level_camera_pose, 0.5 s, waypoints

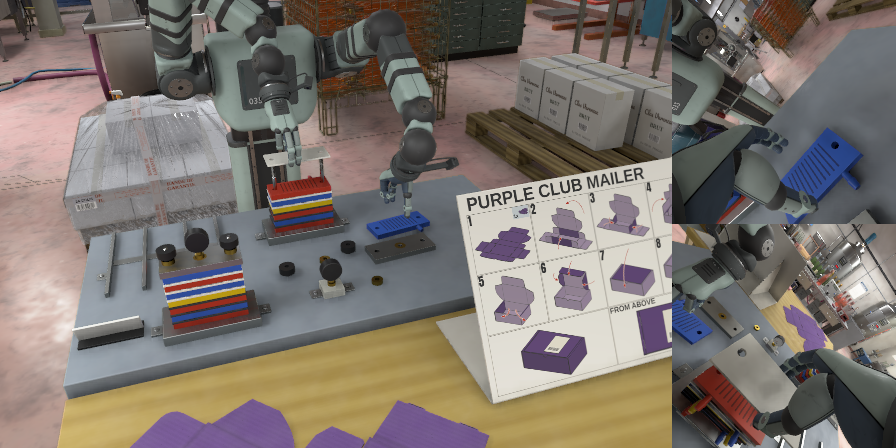R -117 461 1118, 1 100 0, 27 0 -96, 57, tips 13 5 104, 20 75 105, 5 75 105, -8 36 48. L 113 592 1114, 0 100 0, 40 0 -92, 68, tips 12 1 105, 20 -80 105, 6 -80 105, -8 -34 55. Base. Camera 648, -2 49 87, 100 4 0
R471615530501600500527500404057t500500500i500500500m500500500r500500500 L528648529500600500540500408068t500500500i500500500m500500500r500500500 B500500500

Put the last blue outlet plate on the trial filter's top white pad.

R471616529501600500527500404043t500509500i500495500m500496500r500499501 L528652529500600500540500408068t500501500i500499500m500499500
